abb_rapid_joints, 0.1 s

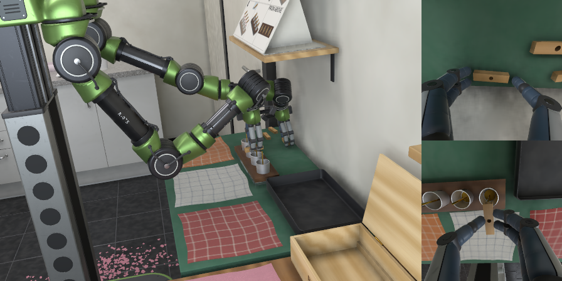R joints -6 23 103 45 -114 115, 565 -99 130, 4 1 -100, 6 -100 -1, 12, tips 0 -20 145, 12 10 146, -12 9 146. L joints -9 54 29 -41 -83 -76, 766 185 18, 12 -1 -99, 5 100 0, 71, tips 0 45 146, 12 -43 146, -12 -44 147. Torso joints 568. Base. Camera 260 -1405 695, 12 92 -37, 98 -16 -10
T_ROB_R: MoveAbsJ [-5.8,23.1,103.4,45.1,-113.6,115.4], vmax, fine, tool0;
T_ROB_R: g_MoveTo 12.3;
T_ROB_R: Set_thumb [0.0,-19.7,145.2];
T_ROB_R: Set_index [11.5,10.1,146.2];
T_ROB_R: Set_middle [-11.5,9.4,146.4];
T_ROB_L: MoveAbsJ [-9.2,54.1,28.9,-40.8,-83.3,-76.0], vmax, fine, tool0;
T_ROB_L: g_MoveTo 71.2;
T_ROB_L: Set_thumb [0.0,44.8,145.9];
T_ROB_L: Set_index [11.5,-43.4,146.3];
T_ROB_L: Set_middle [-11.5,-43.5,146.8];
Set_torso [568.5];
Set_base [0.0,0.0,0.0];

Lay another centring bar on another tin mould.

T_ROB_R: MoveAbsJ [-5.5,26.0,98.3,45.4,-112.8,114.8], vmax, fine, tool0;
T_ROB_R: g_MoveTo 0.0;
T_ROB_R: Set_thumb [0.0,-15.6,144.0];
T_ROB_R: Set_index [11.5,6.9,144.9];
T_ROB_R: Set_middle [-11.5,5.5,144.8];
T_ROB_L: MoveAbsJ [-9.3,54.2,27.9,-41.2,-82.8,-75.2], vmax, fine, tool0;
T_ROB_L: g_MoveTo 72.2;
T_ROB_L: Set_thumb [0.0,45.1,145.9];
T_ROB_L: Set_index [11.5,-44.9,146.9];
T_ROB_L: Set_middle [-11.5,-43.5,146.6];
Set_base [-0.1,-0.1,0.0];
